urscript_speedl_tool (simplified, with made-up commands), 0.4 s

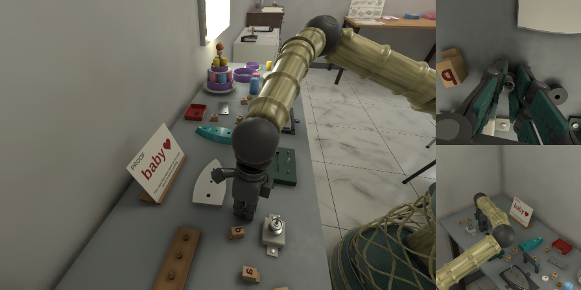R 63 460 279, -1 100 0, 40 0 92, 14. Camera 1279, -1 65 76, 100 2 0

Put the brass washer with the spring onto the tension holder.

speedl(in_tool([-0.001, -0.002, -0.046, 0.00, 0.00, 0.00]), a=5)
rq_move(255)
